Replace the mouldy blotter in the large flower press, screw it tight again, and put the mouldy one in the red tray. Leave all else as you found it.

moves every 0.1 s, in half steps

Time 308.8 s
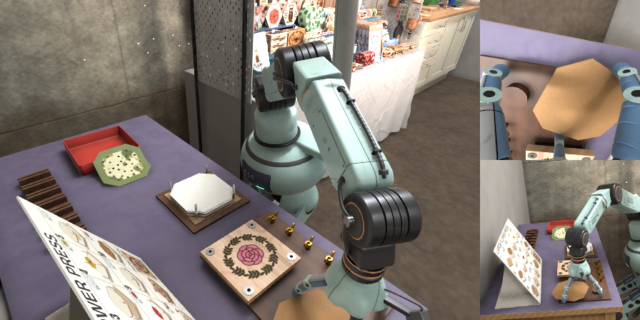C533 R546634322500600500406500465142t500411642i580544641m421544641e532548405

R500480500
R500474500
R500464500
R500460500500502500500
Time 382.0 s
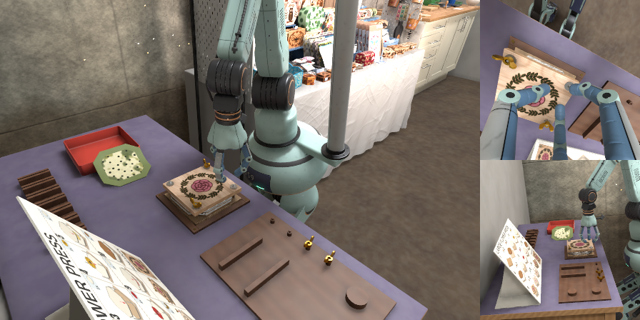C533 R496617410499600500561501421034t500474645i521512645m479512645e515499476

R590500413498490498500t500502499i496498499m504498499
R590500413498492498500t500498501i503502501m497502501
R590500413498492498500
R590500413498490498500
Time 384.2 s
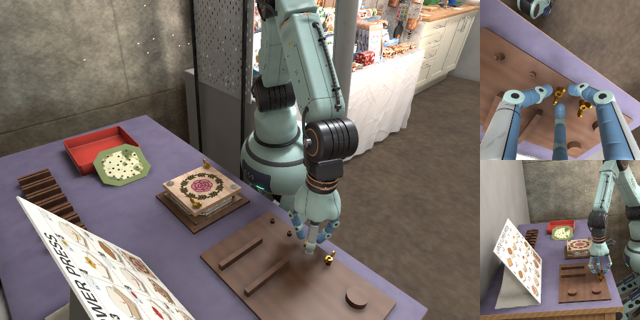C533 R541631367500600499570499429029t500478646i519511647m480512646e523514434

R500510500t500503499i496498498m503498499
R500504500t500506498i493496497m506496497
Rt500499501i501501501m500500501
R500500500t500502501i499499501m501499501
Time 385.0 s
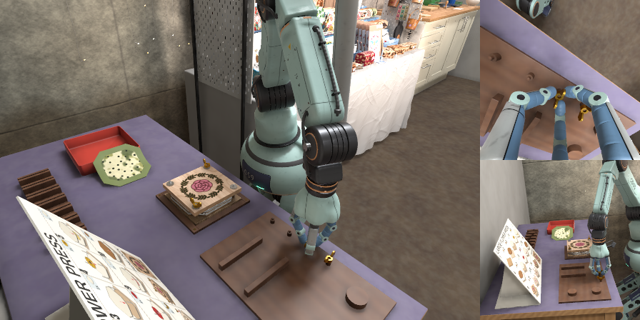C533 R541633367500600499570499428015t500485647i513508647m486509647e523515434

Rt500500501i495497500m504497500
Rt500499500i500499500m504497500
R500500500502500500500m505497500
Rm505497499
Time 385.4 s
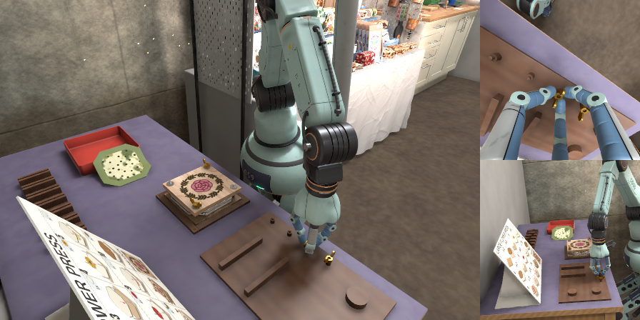C533 R541633367500600500570500428013t500484647i512507647m489507648e523515433

Rm506496499
Rt500504498i496497498m504497497
Rt500508497i491495496m508495495
Rt500510495i488493493m511492492
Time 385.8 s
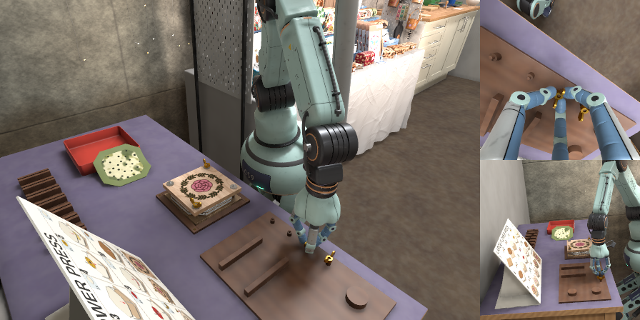C533 R541633367500600500570500428010t500485647i510506646m490507647e523515433

Rt500507497i493496496m508494495
Ri494496497
hold
hold
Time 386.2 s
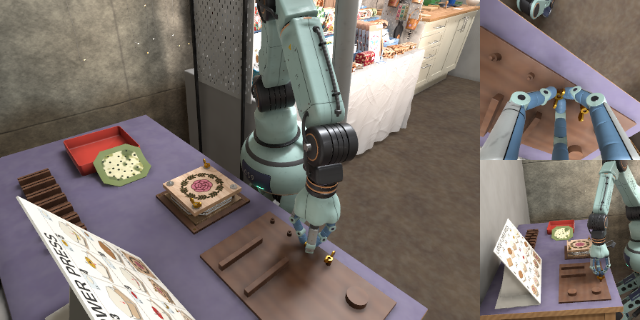C533 R541633367500600500570500428009t500485646i510506646m490507647e523515433

R500496500
R500492500
R500490500
R500488500
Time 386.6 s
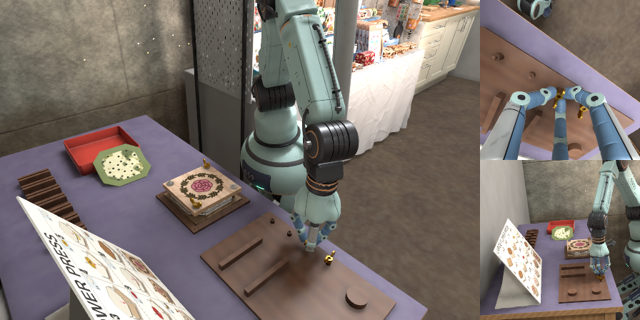C533 R541632367500600500570500428009t500485646i510506646m491506647e523515434

R500484500m507493495
R498482502
R481478504500504500500
R461470505500510500500
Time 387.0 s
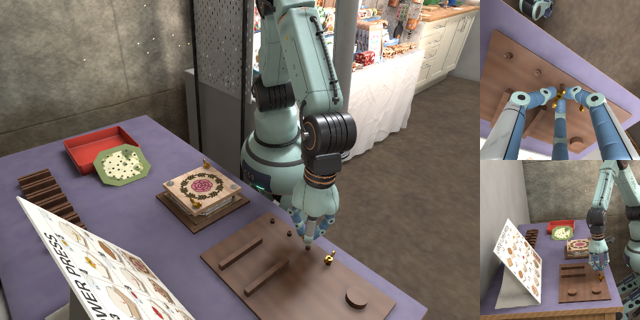C533 R538627368500600500568500427009t500485647i510506646m490506646e522513436

R436460512500518500500
R415450519500526500500
R397458533500532500500
R389472546500538502500
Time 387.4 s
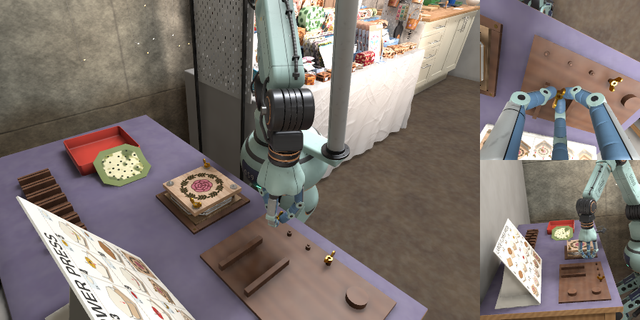C533 R522619372500600500555500417009t500485647i510506646m490506646e516508445

R384486555500542502500t500508497i493494496m508493495
R383496559502542500500t500509496i491493495m509492494
R383500561502544500500
R383502563502544502500t500510495
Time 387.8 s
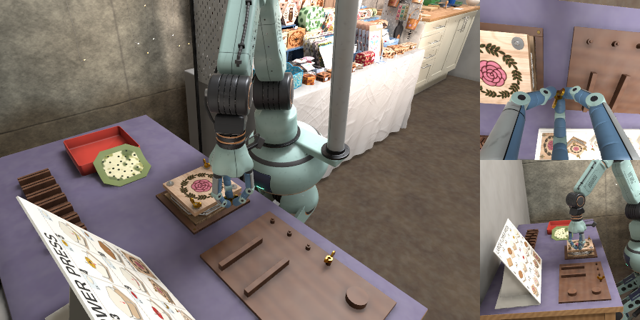C533 R493617386501600500522499402009t500485647i510505646m490505646e510505456

R384502565502544502500
R386500565500544502500
R390500568500544502500
R395502575502544502500
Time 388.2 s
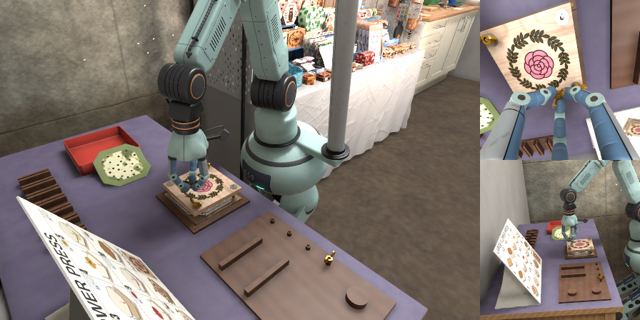C533 R469617400500600499490499401009t500485647i510505646m490505646e506503462

R414504571502538502500
R431504561502532500500
R454502544502522500500
R470502526502514502500t500508496i494495496m508492495
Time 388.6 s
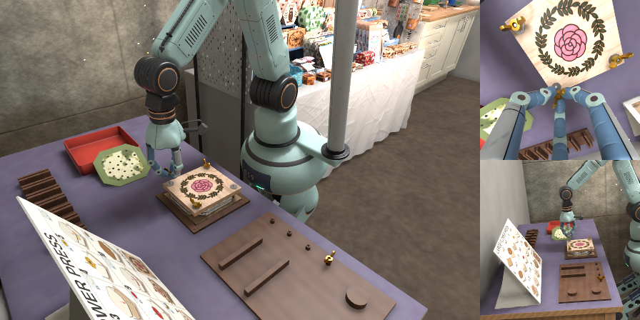C533 R456617412500600500469500405009t500485647i510505646m490505646e504503465

R486500512t500507497i495496497m507493496
R497500504500502500500m506494496
Ri496496497
hold
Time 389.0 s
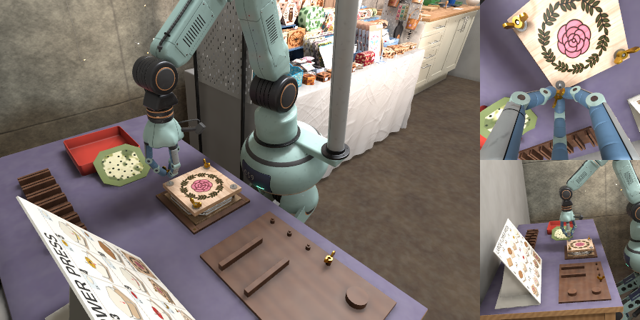C533 R455617413500600500467500406009t500485647i510505646m490505647e504503465

hold
R500502498
R500506498
R503510496
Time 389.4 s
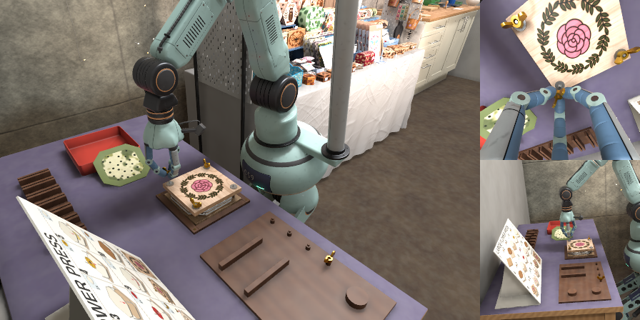C533 R455618413500600500467500406009t500485647i510505646m490505647e503503465

R502512498
R500512500
R500510500t500508496
R500510500
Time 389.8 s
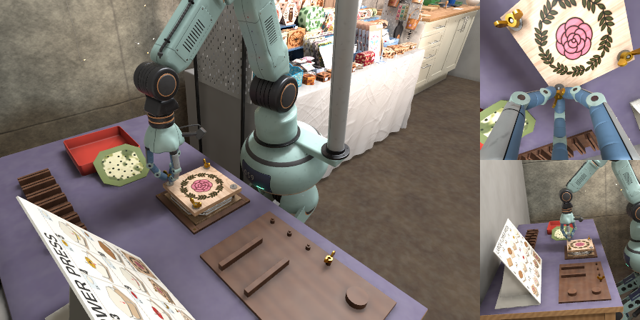C533 R455620413500600500467500406009t500485647i510505646m490505647e502504463

R500510500
R500510500
R500508500
R500506500
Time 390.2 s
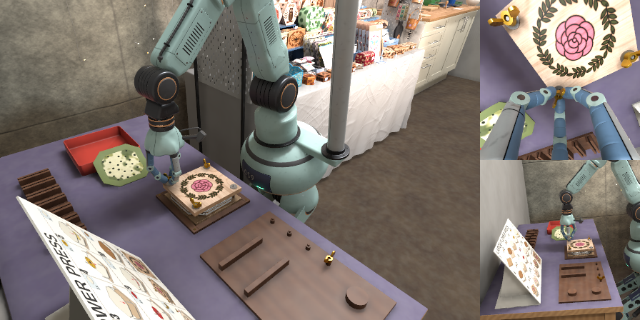C533 R455623413500600500467500406009t500485647i510505646m490505647e502505463

R500506500
R502506500
R502504500
R500504500
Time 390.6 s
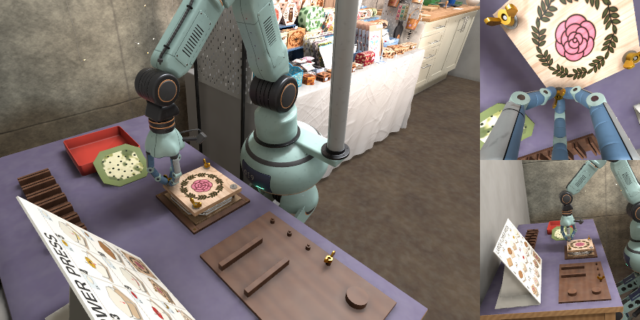C533 R455624413500600500467500406009t500485646i510506646m490506647e501505462

R500504500
R500498500t499509496i496494497m508493495
hold
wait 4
R500498502500546502500t499507497i497495498m506493496
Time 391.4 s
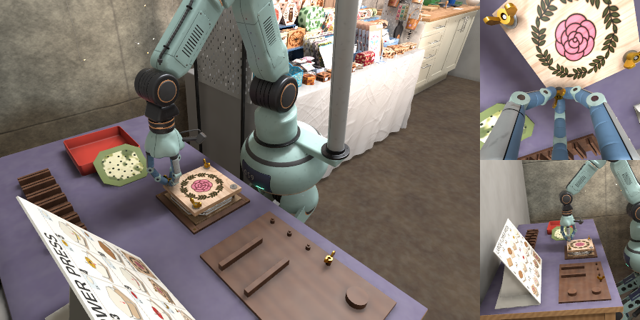C533 R455624413500600500463500407009t500485646i510505646m490506647e501505462

R500498502500594502500
R497500504500612500500t499509496m506491495
R497500504500612500500t499510496i494496497m507490495
R499500504500612500500t499510495i492496496m507489494
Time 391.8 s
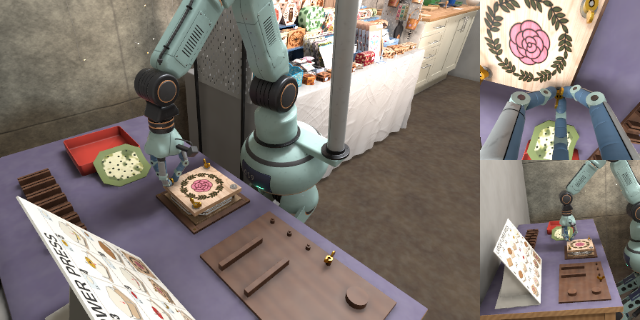C533 R454624413500600500407500463009t500485646i511504646m491507646e501505462

R499500506500612500500m507488494
R501500506500612500500t499509496
R501500506500612500500
R503500506500614500500
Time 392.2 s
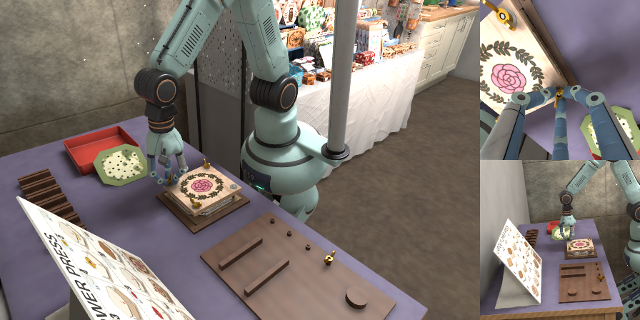C533 R454624414500600501410500544009t500485647i511505646m492506646e501505462

R503500506500614500500
R503500504500612500500
R505500505500606500500
R504500503500566500500
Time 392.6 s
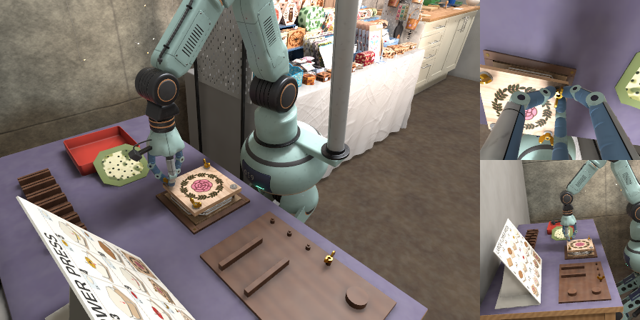C533 R455624414501600500467500594009t500484647i512504646m493506646e501505463

R502500502500524500500i491496495m504489495
hold
hold
R502498500t500508496i493497497m504494497
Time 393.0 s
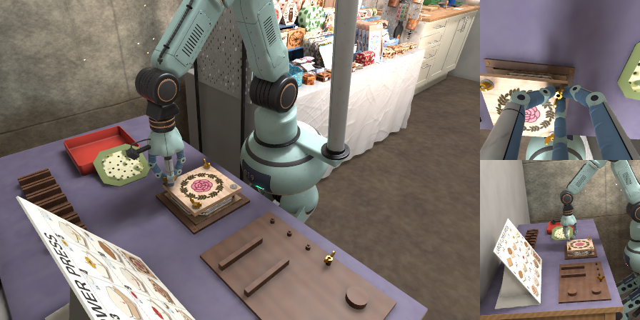C533 R455624414501600500471500596009t500484647i511504646m492505646e501505463

Rt500503499i498499499m501498499
R502498502t500499500i501500500m499501500
R501498504
R499498506t500497500i502501500m497501500
R495498507t500500499i500500499m499500500
